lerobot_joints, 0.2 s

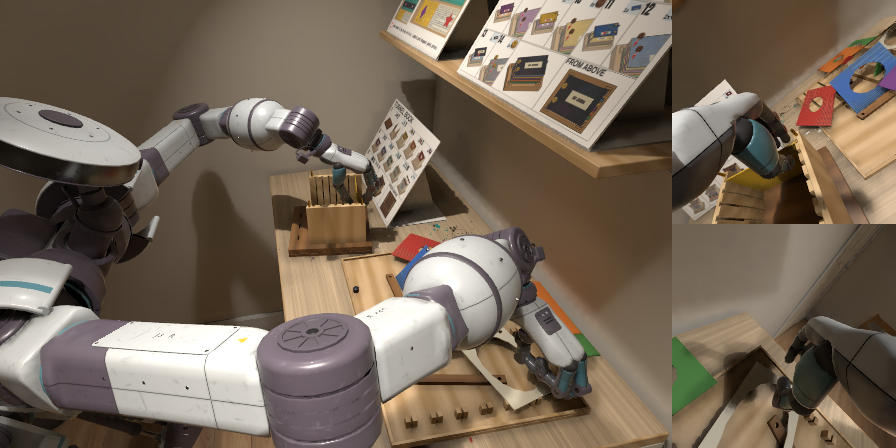R joints 142 31 -115 79 71 -93 116, 917 -269 65, 1 -3 -100, 35 -94 3, 15, tips 24 33 134, 25 83 136, 8 54 93. L joints 128 75 -81 125 65 -68 47, 696 320 148, 12 1 -99, -99 11 -12, 24, tips 22 -36 153, 30 -80 155, 6 -80 155. Torso joints 285. Base. Camera 501 -715 746, 11 83 -54, 99 -16 -5
{"right_j1.pos": 141.8, "right_j2.pos": 31.1, "right_j3.pos": -115.1, "right_j4.pos": 78.8, "right_j5.pos": 71.5, "right_j6.pos": -92.8, "right_j7.pos": 115.8, "right_grip.pos": 13, "right_thumb_x.pos": 24.2, "right_thumb_y.pos": 33.0, "right_thumb_z.pos": 133.5, "right_index_x.pos": 25.5, "right_index_y.pos": 83.4, "right_index_z.pos": 135.6, "right_middle_x.pos": 8.5, "right_middle_y.pos": 54.1, "right_middle_z.pos": 92.6, "left_j1.pos": 128.3, "left_j2.pos": 75.3, "left_j3.pos": -81.2, "left_j4.pos": 125.3, "left_j5.pos": 64.7, "left_j6.pos": -68.3, "left_j7.pos": 47.4, "left_grip.pos": 20, "left_thumb_x.pos": 21.6, "left_thumb_y.pos": -35.9, "left_thumb_z.pos": 153.3, "left_index_x.pos": 30.2, "left_index_y.pos": -79.8, "left_index_z.pos": 154.9, "left_middle_x.pos": 6.1, "left_middle_y.pos": -80.2, "left_middle_z.pos": 154.8, "t1.pos": 285.3, "forward.pos": 0.0, "left.pos": 0.0, "turn_left.pos": 0.0}

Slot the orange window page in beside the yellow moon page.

{"right_j1.pos": 141.3, "right_j2.pos": 30.6, "right_j3.pos": -114.3, "right_j4.pos": 79.2, "right_j5.pos": 70.1, "right_j6.pos": -89.4, "right_j7.pos": 110.3, "right_grip.pos": 20, "right_thumb_x.pos": 24.2, "right_thumb_y.pos": 26.0, "right_thumb_z.pos": 133.6, "right_index_x.pos": 24.5, "right_index_y.pos": 90.4, "right_index_z.pos": 135.6, "right_middle_x.pos": 8.5, "right_middle_y.pos": 54.1, "right_middle_z.pos": 92.8, "left_j1.pos": 129.2, "left_j2.pos": 75.0, "left_j3.pos": -80.1, "left_j4.pos": 124.9, "left_j5.pos": 66.3, "left_j6.pos": -69.6, "left_j7.pos": 46.7, "left_grip.pos": 18, "left_thumb_x.pos": 21.5, "left_thumb_y.pos": -34.9, "left_thumb_z.pos": 153.3, "left_index_x.pos": 30.2, "left_index_y.pos": -80.8, "left_index_z.pos": 154.9, "left_middle_x.pos": 6.1, "left_middle_y.pos": -81.2, "left_middle_z.pos": 154.8, "t1.pos": 285.3, "forward.pos": 0.0, "left.pos": 0.0, "turn_left.pos": 0.0}
